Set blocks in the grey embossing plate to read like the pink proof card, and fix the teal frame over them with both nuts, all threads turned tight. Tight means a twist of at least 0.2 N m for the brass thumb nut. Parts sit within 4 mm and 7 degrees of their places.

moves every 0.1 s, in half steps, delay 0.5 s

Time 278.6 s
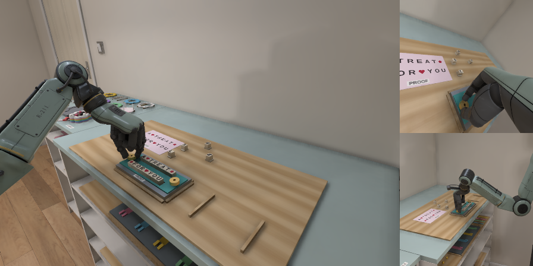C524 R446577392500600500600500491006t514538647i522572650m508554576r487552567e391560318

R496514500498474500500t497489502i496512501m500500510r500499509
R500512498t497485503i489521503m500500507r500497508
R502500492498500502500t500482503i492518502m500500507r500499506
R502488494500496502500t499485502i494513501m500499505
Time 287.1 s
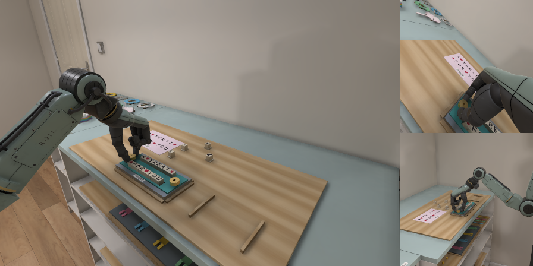C524 R446578391500600501543499590008t520535648i521572650m508553587r487548577e391563302

R500502498500544500500
R500502498500544500500t509537484m500500496r500501497
R500502498498544500500
R502502496498546500500t513537485i506464482m500501497r500501497
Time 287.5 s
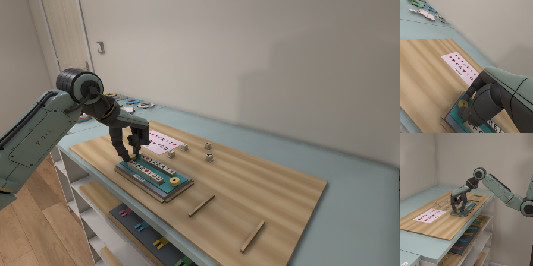C524 R446578391500600501555499584007t518536648i521572650m508553582r487548573e390563302

R502502496500542500500
R502502494500526500500t518537485r500502498
hold
R502502494498504500500t521537485
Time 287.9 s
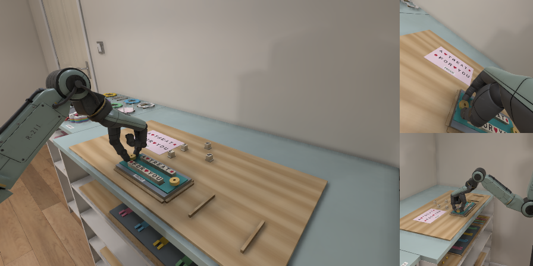C524 R445578392500600500579500561005t512538647i523572650m508553578r487550570e389563303

Rt522537485i505466483
hold
R500502494498504500500t523538484
R500502494500518500500t524538484
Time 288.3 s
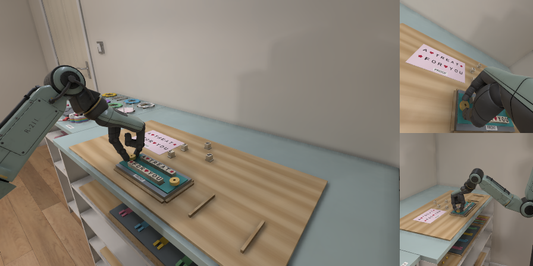C524 R445578392500600501589500545005t508538647i523571650m508554576r487552567e389562305

R502502494500534500500
R500502494498540500500t526538484i505466483
R500502492498538500500
R500504492500526500500t529538483
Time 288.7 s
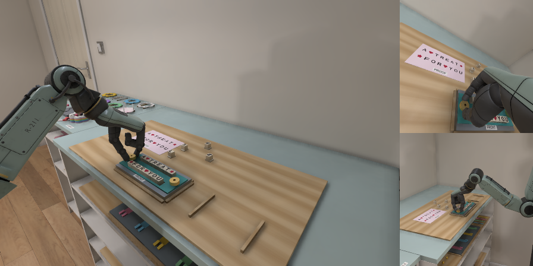C524 R445578392500600500590500544005t509538647i523571650m508554576r487552567e389562306

hold
hold
R498506492498504500500t515534486i505466482
hold
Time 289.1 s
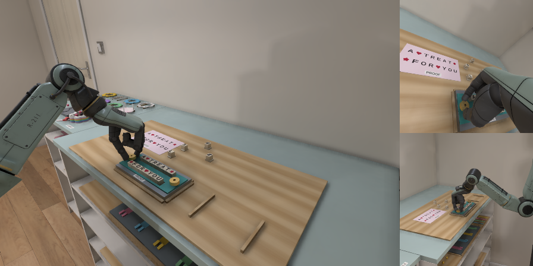C524 R446577392500600501598500521004t507539646i524570650m508554576r487552567e390562310

R496516498498500502500t506529488i505471485
R496514498498482502500t506520493i503481491m500500502r500499503
R496514498496468502500t504502500i500500499m500499509r500497507
R498516498498476502500t502489503i498513502m500499507r500498508
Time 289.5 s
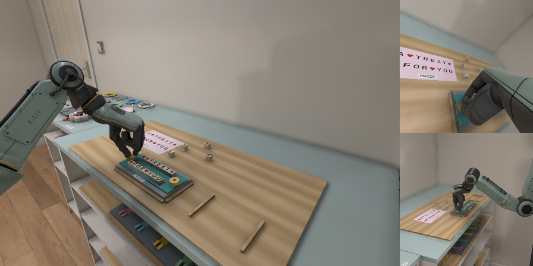C524 R446576391501600501599499517000t517544646i523565648m508554576r487552567e390561311

R498514500498490502500t502487502i498516502m500499510r500499507
R498502500t501484503i497517503r500499506
R498492500498494502500t501482503i498512502m500499504
R498490500500470500500t501485502i500502500m499500502
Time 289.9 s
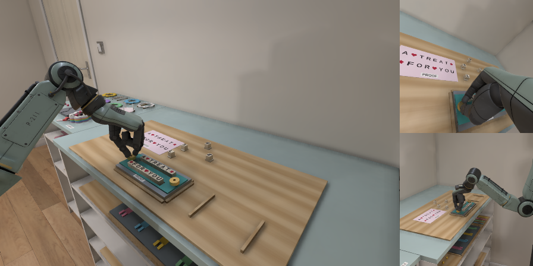C524 R446576391501600501597499525000t518544646i522566648m508554577r487551569e390562310

R500492500500444500500t500499500i500498499r500500501
R500496498500432500500t499504499i500497499
R502498500502430500500
R502500502502432500500t500503500
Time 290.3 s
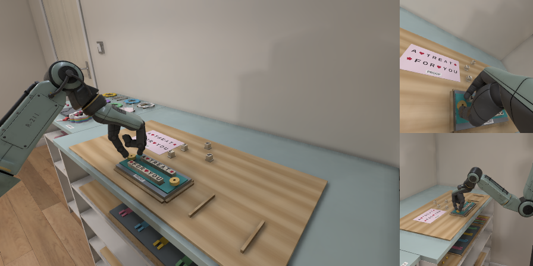C524 R446576391500600500594500534018t520531649i520583651m508552589r487548579e390562309

R500500500500436500500
R500500500502460500500
hold
hold
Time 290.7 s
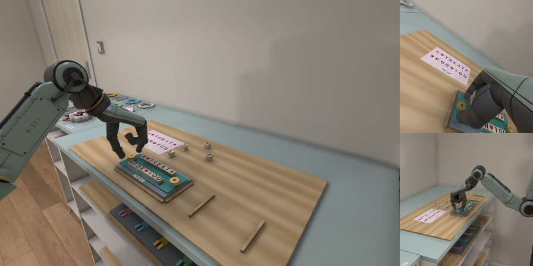C524 R445574391500600500573500569019t519529649i520582650m508552590r487548580e390562305

R498510498
R498518498498500500500
R498518498
R500512500t500502500
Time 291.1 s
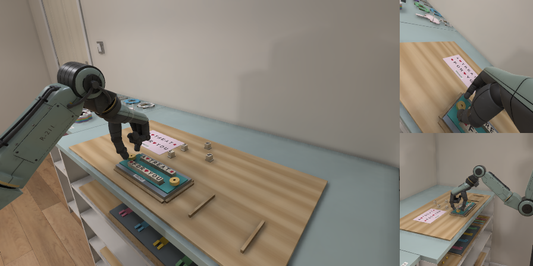C524 R446575391500600501542499591016t520531649i520582650m508552590r487548580e392562304

R500508500t500505500i501496500
hold
Rt500506500
Rt500506499i500496500
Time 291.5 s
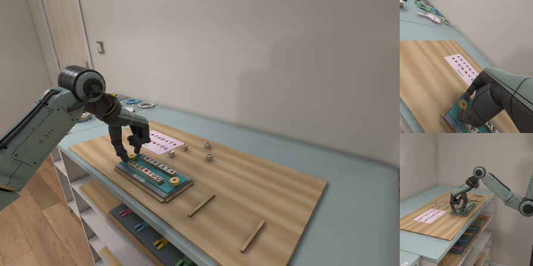C524 R445577391500600500542500591016t520531649i520582650m508552590r487548580e392563303

Rt500507499i500496500
Ri500499500
Rt501508498i501494498
Rt502523493i503480493m500500497r500500497
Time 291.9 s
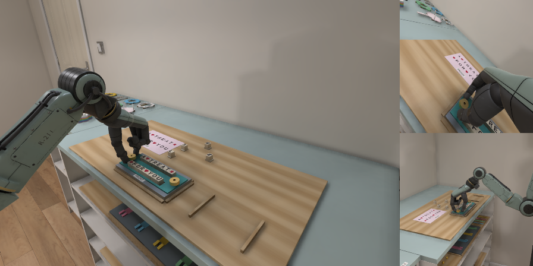C524 R445578391500600500542500591013t519533649i521579650m507552590r487548580e392563303

Rt504536486i506467486m501500496r500500496
R500506502500504500500t504538483i506464483
R500504500500518500500t504538483i507464484m500500496r500500496
R500504500502536500500m500500496
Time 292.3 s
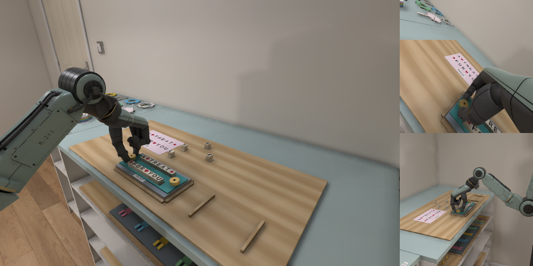C524 R445578391500600500542500591010t519536649i521577650m507552590r487548580e391563302

R500504502500544500500m500500496r500500497
R502504500500544500500m500500496r500501497
R502504500500544500500
R502504498498544500500t511538484m500500496r500501497
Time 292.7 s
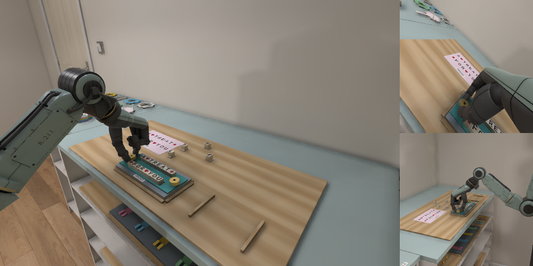C524 R445578391500600500548500588006t520538648i522575649m508552585r487548575e391563302

R502504496498546498500
R502504496500544498500t515538484m500501497r500501497
R502504494500526500500
R504502494498510500500t520537484i505468485m500501498r500502498
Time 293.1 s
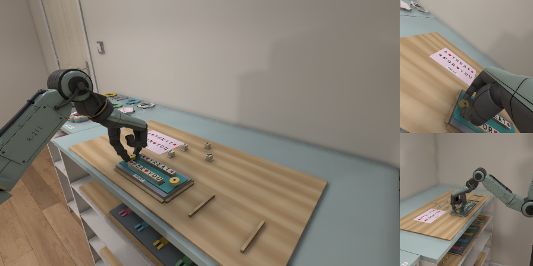C524 R445578391499600501574500568005t513539648i522574649m508553580r487549571e389563302

hold
Rt521538484
R502504494498506500500
R502504494498520502500t522538483
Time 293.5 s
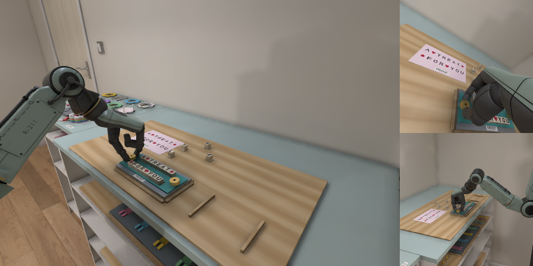C524 R445578392500600501589499546004t509540647i523572649m508553577r487550569e389563304

R502504494500534502500
R502504494500540500500t524539483
R500504492498538500500
R500504492498526500500t527539482
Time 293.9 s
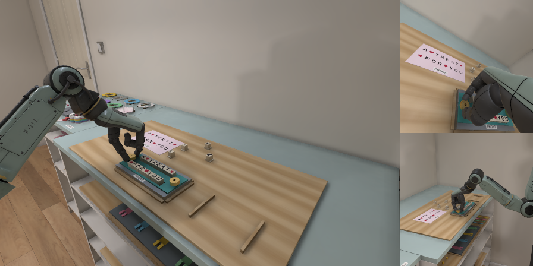C524 R445578392501600501590499544005t509539647i523572649m508554575r487552567e389562305

hold
Rt530539482
hold
R500504492498508500500
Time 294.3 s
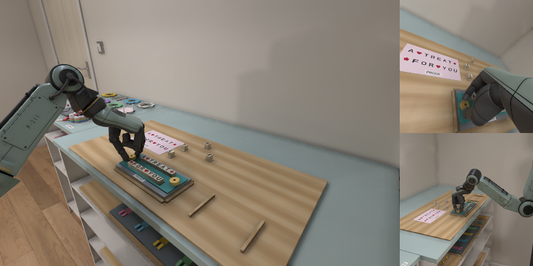C524 R445578392500600501598500521004t507540647i524572649m508554575r487552567e390562310

R496502506500518500500t510536484i506467484
R495502516500530502500
R497502524502534500500t505529486i506472486
R491502522500530500500t505513495i506471486
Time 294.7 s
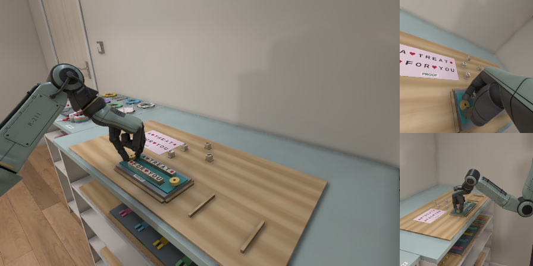C524 R446578390500600500599500517004t513540647i522572649m508554575r487552567e390562310

R489500516500518500500
Rt507513495i506469485
R491502514t508513494i507467484
Rt504481509i499505501m500499514r500497513
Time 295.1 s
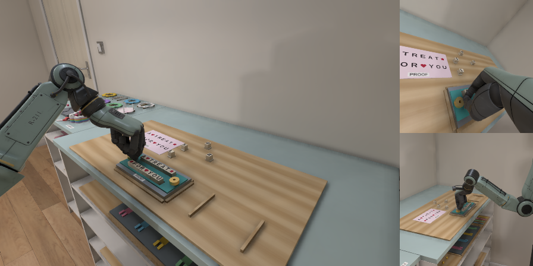C524 R447578389500600500600500497000t516563639i522567647m508554575r487552567e390561314

R494504512502494502500t504476509i499504501m500498510r500497509
R494504512502478502500t504473509i499506501r500499507
R494506510500466500500t504465509i499509501m500500503r500500504
R494508510500474500500t507462508i499510500m500500503
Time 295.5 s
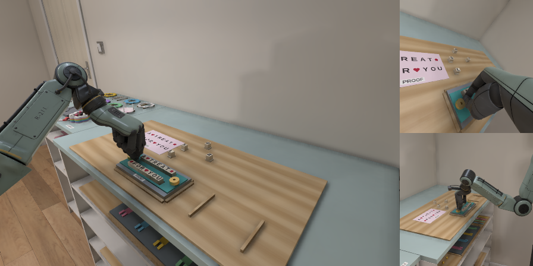C524 R446578389501600500599499489000t515564639i522569649m508554575r487552567e391560317

R494508508t510462506i499511500
R496496506t512470503i499509500m499500503
R500476502t503498501i499507501
R504476498t499511500i499505501
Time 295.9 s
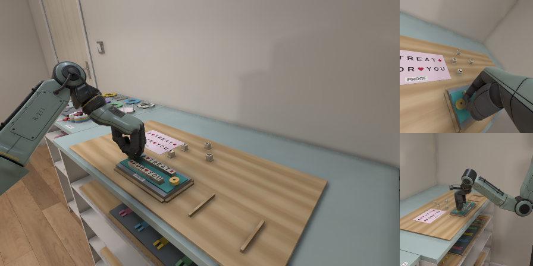C524 R446577390501600500600499502000t512554643i521574650m508552586r487549577e390561314

R502482496t497514499i500498500
R500482500t498509499i500496500
R500478500t499499500i499500500
R504474488500492500500t499493500i499506500
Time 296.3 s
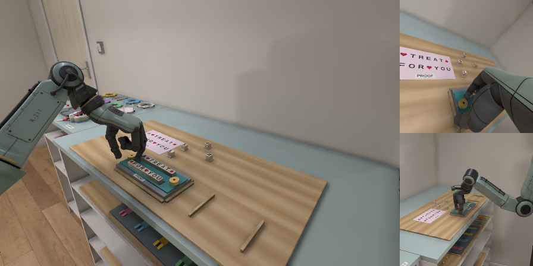C524 R445576391500600500600500507032t523517649i520584650m508552589r487549580e390561314

R515468471500484500500t499490500i499509500
R530456441500472500500t500489500i500511500
R539448419500460502500t500489500i500511500
R539454417500460500500t500488500i500511500
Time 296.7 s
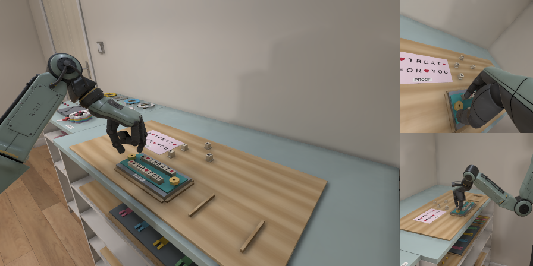C524 R445571391500600500600500507018t520530649i520583650m507552589r487549580e391560316

R537466425500464498500t500489500i500510500
R532478437498466500500
R526490451498474500500
R517498467500484500500
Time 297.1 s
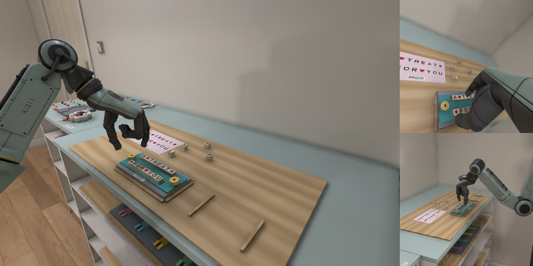C524 R451562379500600500596500528037t519517649i520595650m507552589r487549580e393561310

R507500484
hold
hold
hold
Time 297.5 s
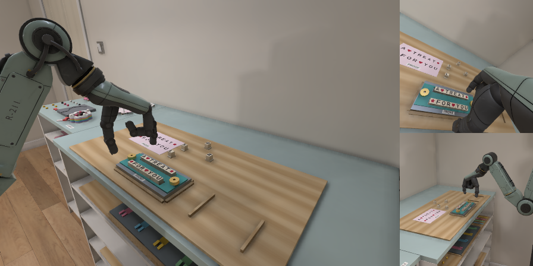C524 R458556365500600500586500551053t520507649i520605650m507552589r487549580e394562303

hold
hold
hold
hold
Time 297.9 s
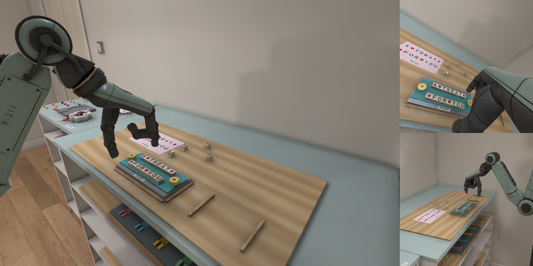C524 R459556363500600500584500554053t519507649i520605650m507552589r487549580e394562302

hold
hold
hold
hold
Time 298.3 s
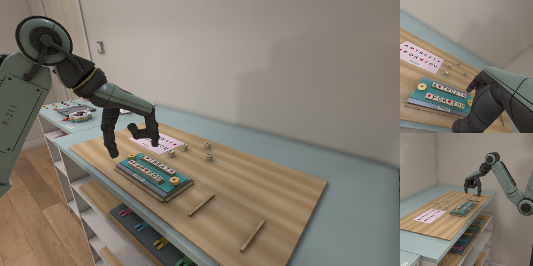C524 R459556363500600500585500553053t519507649i520605650m507552589r487549580e394562302

hold
hold
hold
hold
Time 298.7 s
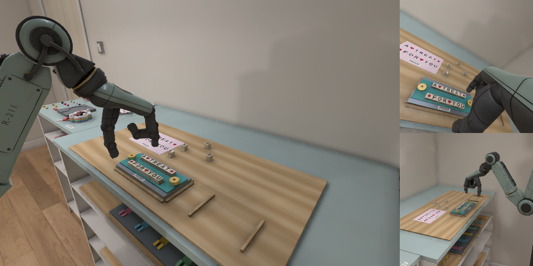C524 R459556363500600500585500553053t519507649i520605650m507552589r487549580e394562302

hold
hold
hold
hold
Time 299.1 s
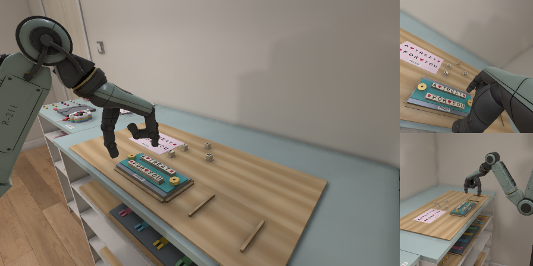C524 R459556363500600500585500553053t519507649i520605650m507552589r487549580e394562302

done
